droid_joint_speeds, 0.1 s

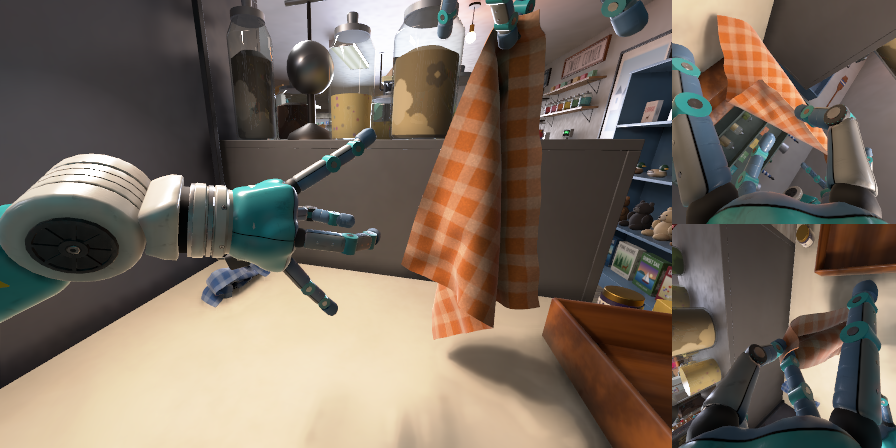R joints 115 32 -76 94 79 -100 -52, 490 -42 416, 60 -22 -77, -51 63 -58, 0, tips 0 -6 125, 85 0 118, 0 3 126, -76 0 122. L joints 16 40 -32 134 -153 38 107, 428 87 228, 66 -72 -18, 74 67 3, 34, tips 0 24 123, 96 0 109, 0 -24 123, -92 0 112. Torso joints 525. Base. Head 17 17. Camera 165 28 315, 91 28 -29, 30 -95 0

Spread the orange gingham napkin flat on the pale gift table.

[0.00, 0.00, 0.00, 0.00, 0.00, 0.00, 0.00, 1.00, 0.000, 0.000, 0.000, 0.000, 0.000, 0.000, 0.000, 0.000, 0.000, 0.000, 0.000, 0.000, 0.00, 0.00, 0.00, 0.00, 0.00, 0.00, 0.00, 0.73, 0.000, 0.000, 0.000, 0.000, 0.000, 0.000, 0.000, 0.000, 0.000, 0.000, 0.000, 0.000, 0.000, 0.000, 0.000, 0.00, 0.00, 0.00]
